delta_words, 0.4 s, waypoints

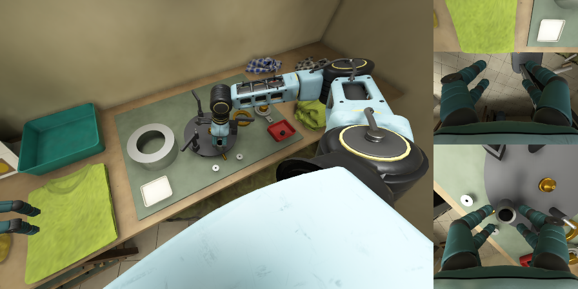R 13 553 354, 0 100 0, 6 0 100, 40, tips 19 -28 131, 19 28 131, -19 28 131, -19 -28 131. L -408 351 12, 2 100 1, 89 -3 46, 62, tips 19 39 131, 19 -39 131, -19 -39 131, -19 39 131. Base. Head -34 59. Camera 664, 0 86 51, 100 0 0

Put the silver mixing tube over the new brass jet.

R right 2 down 23 tipaway 0 close 1t500500500i500500500m500500500r500500500 L right 0 open 1t500500500i500500500m500500500r500500500 B500500500
